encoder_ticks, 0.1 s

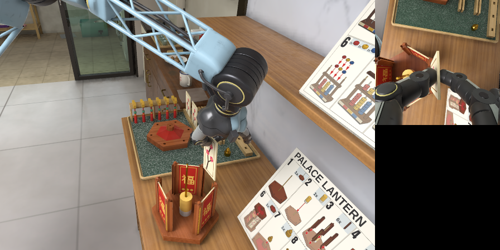R joints 22 41 -40 83 52 82 -50, 650 -439 1079, 27 39 -88, 91 -40 11, 0, tips 0 -11 175, 30 106 172, 0 9 177, -30 98 176. Torso joints 477. Base. Camera 174 -806 1533, 59 57 -57, 71 -70 3
2297,2513,1597,2988,2634,2985,1475,0,0,-11,175,30,106,172,0,9,177,-30,98,176,477,0,0,2048

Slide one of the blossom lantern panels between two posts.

2298,2517,1599,2992,2636,2979,1471,0,0,14,161,30,109,170,0,-30,152,-30,98,176,477,0,0,2048
